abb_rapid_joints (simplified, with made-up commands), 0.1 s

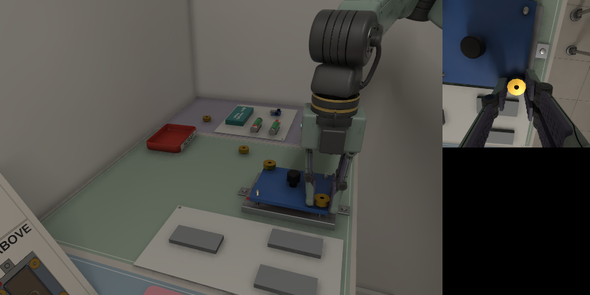R joints 53 110 -87 120 -71 82 159, 636 61 878, 0 0 -100, -100 7 0, 23. Torso joints 618. Camera 709 532 1204, 17 -87 -46, -98 -18 -3
MoveAbsJ [53.4,110.0,-87.5,119.5,-71.3,82.3,159.0], v10, fine, tool0;
g_MoveTo 23.4;
Set_torso [617.7];

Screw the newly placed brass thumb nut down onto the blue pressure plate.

MoveAbsJ [53.5,110.0,-87.4,119.5,-71.2,82.5,158.6], v20, fine, tool0;
g_MoveTo 38.4;
